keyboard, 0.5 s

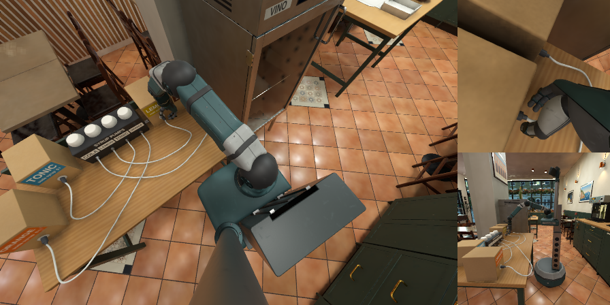R -382 767 564, -60 78 -17, 72 62 31, 32, tips 15 23 124, 24 71 126, 6 71 126. Base. Camera 1644, 0 92 39, 100 0 0

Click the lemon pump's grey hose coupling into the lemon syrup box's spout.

> d54 r35 s50 x1
